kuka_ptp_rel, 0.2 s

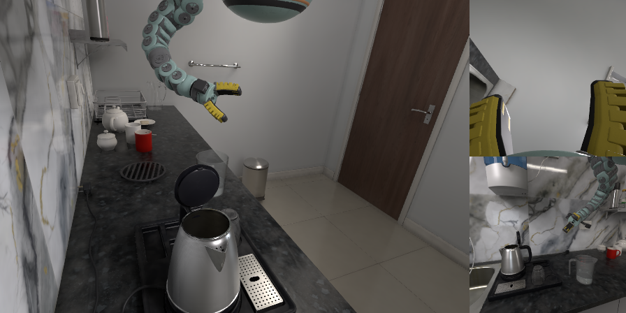R joints -87 -14 24 26 -19 12 101, 188 209 364, -64 74 -20, -56 -26 79, 66. Torso joints 1036. Camera 496 925 530, -39 -83 -39, -92 39 8

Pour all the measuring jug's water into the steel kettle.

PTP_REL {A1 -1.22, A2 0.43, A3 0.11, A4 -0.97, A5 -2.85, A6 1.77, A7 -4.56}
GRIP(65.0)
